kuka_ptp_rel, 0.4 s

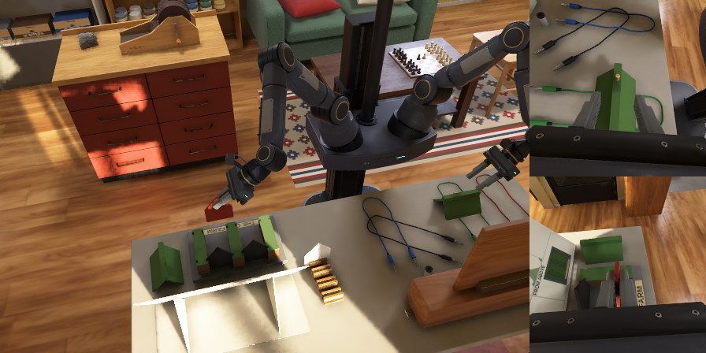R joints 58 22 30 91 89 -60 103, 395 -666 206, 1 -78 -63, -100 -1 0, 5. L joints 15 29 -4 103 31 61 53, 436 185 115, -1 -72 -69, -100 1 0, 46. Torso joints 484. Base. Camera 1259 -672 1148, -70 13 -70, 22 98 -4

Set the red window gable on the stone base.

R: PTP_REL {A1 2.09, A2 4.04, A3 -3.29, A4 1.34, A5 -6.07, A6 4.73, A7 5.82}
R: GRIP(0.1)
